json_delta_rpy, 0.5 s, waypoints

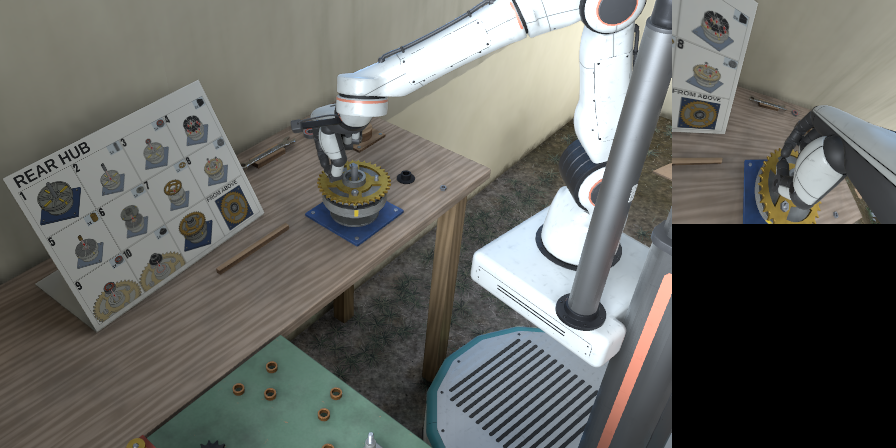R 457 336 122, 4 -1 -100, 92 -39 4, 0, tips 25 52 155, 26 80 157, 9 64 90, -15 61 80, -31 60 72. Base. Camera -481 1053 957, 61 -47 -64, -62 -78 -1

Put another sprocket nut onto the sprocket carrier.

{"arm": {"position": {"x": 3.6, "y": -8.2, "z": -2.8}, "rotation": {"roll": -0.7, "pitch": -0.1, "yaw": -1.4}, "thumb": {"thumb_x": 0.9, "thumb_y": 6.8, "thumb_z": -2.9}, "index": {"index_x": 0.9, "index_y": -6.1, "index_z": -3.1}, "middle": {"middle_x": 0.0, "middle_y": 0.1, "middle_z": 0.0}, "ring": {"ring_x": -0.3, "ring_y": 0.4, "ring_z": -0.1}, "little": {"little_x": 0.7, "little_y": 0.0, "little_z": -0.2}}}
